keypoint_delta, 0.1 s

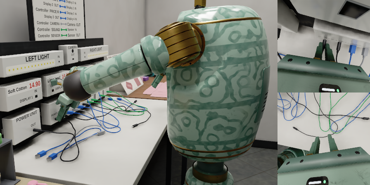R 82 266 1383, -53 85 -4, -9 -1 100, 28. L -333 355 1105, -47 87 13, 27 0 96, 10. Base. Camera 425, 0 22 98, 100 0 0

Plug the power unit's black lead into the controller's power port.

R498501501500500500500500500 L489501502495499492500499512 B500500500
